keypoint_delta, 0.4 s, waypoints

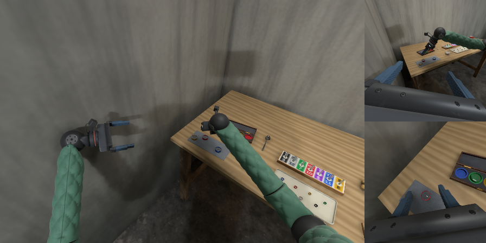R 152 665 726, -8 75 65, 99 0 13, 65. L -236 530 538, 90 19 39, 33 29 -90, 110. Camera 765, 0 65 76, 100 0 0

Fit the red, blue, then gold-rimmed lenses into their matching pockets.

R490512510500504495500505495 L500500499500500501500499500
